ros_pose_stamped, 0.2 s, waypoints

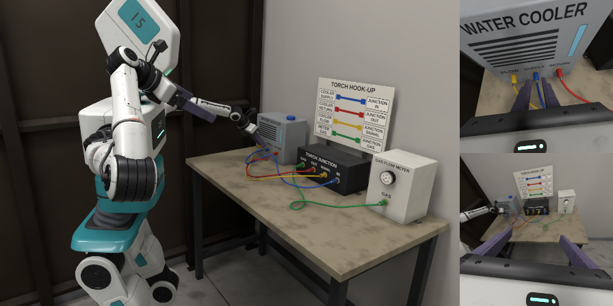R 293 -130 1285, 62 61 -50, 55 -79 -29, 128. L 553 680 919, 57 35 -74, 52 -85 -1, 28. Base. Camera 390 -1078 1470, -1 95 -33, 100 1 1
right_pose: {position: {x: 0.2928, y: -0.1300, z: 1.2850}, orientation: {x: -0.844, y: -0.190, z: -0.424, w: 0.267}}
right_gripper: {position: 0.1280}
left_pose: {position: {x: 0.5532, y: 0.6804, z: 0.9194}, orientation: {x: -0.899, y: -0.251, z: -0.346, w: 0.100}}
left_gripper: {position: 0.0284}
base: {forward: 0.0000, left: 0.0000, turn_left: 0.000}

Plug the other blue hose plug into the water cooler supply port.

right_pose: {position: {x: 0.2924, y: -0.1301, z: 1.2851}, orientation: {x: -0.844, y: -0.190, z: -0.425, w: 0.267}}
left_pose: {position: {x: 0.5251, y: 0.6641, z: 0.9544}, orientation: {x: -0.899, y: -0.251, z: -0.346, w: 0.100}}
left_gripper: {position: 0.0684}
base: {forward: 0.0001, left: 0.0001, turn_left: 0.000}
